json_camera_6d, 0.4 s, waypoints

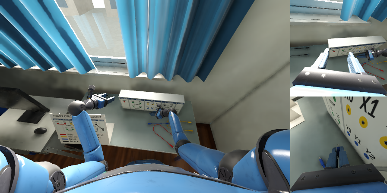R 67 170 977, -69 17 71, 44 -68 59, 11. L -249 5 686, 35 -24 91, 90 34 -26, 60. Base. Camera 940, 0 -61 -79
{"right": {"position": [0.067, 0.170, 0.977], "rotation": [-0.579, -0.714, -0.394, 0.437, -0.679, 0.589], "gripper": 0.011}, "left": {"position": [-0.249, 0.005, 0.686], "rotation": [0.242, -0.912, -0.332, 0.905, 0.336, -0.261], "gripper": 0.060}, "base": [0.000, 0.000, 0.000]}

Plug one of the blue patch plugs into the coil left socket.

{"right": {"position": [0.109, 0.160, 0.945], "rotation": [-0.262, -0.942, -0.209, 0.773, -0.335, 0.538], "gripper": 0.000}, "left": {"position": [-0.249, 0.005, 0.686], "rotation": [0.242, -0.912, -0.332, 0.905, 0.336, -0.261], "gripper": 0.060}, "base": [0.000, 0.000, 0.000]}
